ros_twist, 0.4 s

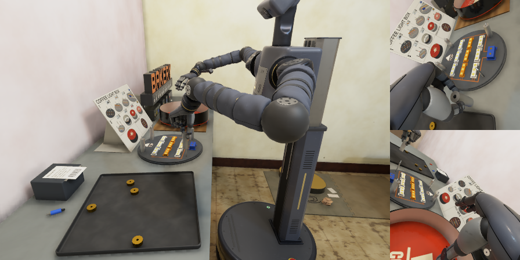R 450 -420 209, 25 36 -90, 52 73 44, 96, tips 15 -12 123, 21 106 124, 4 106 125, -13 107 122, -28 104 102. L 436 168 170, 1 -1 -100, -53 85 -1, 9, tips 15 -29 124, 16 -61 125, 6 -45 63, -10 -43 56, -22 -42 51. Base. Camera 404 964 504, -1 -93 -37, -100 1 0

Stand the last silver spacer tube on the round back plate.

right_twist: {linear: {x: 0.000, y: 0.000, z: 0.000}, angular: {x: 0.00, y: 0.00, z: 0.00}}
right_gripper: {position: 0.096}
right_thumb: {thumb_x: 0.000, thumb_y: 0.000, thumb_z: 0.000}
right_index: {index_x: 0.000, index_y: 0.000, index_z: 0.000}
right_middle: {middle_x: 0.000, middle_y: 0.000, middle_z: 0.000}
right_ring: {ring_x: 0.000, ring_y: 0.000, ring_z: 0.000}
right_little: {little_x: 0.000, little_y: 0.000, little_z: 0.000}
left_twist: {linear: {x: 0.003, y: -0.225, z: -0.003}, angular: {x: -0.01, y: 0.00, z: -0.27}}
left_gripper: {position: 0.000}
left_thumb: {thumb_x: 0.000, thumb_y: 0.000, thumb_z: 0.000}
left_index: {index_x: 0.000, index_y: 0.000, index_z: 0.000}
left_middle: {middle_x: 0.000, middle_y: 0.000, middle_z: 0.000}
left_ring: {ring_x: 0.000, ring_y: 0.000, ring_z: 0.000}
left_little: {little_x: 0.000, little_y: 0.000, little_z: 0.000}
cmd_vel: {linear: {x: 0.000, y: 0.000}, angular: {z: 0.000}}
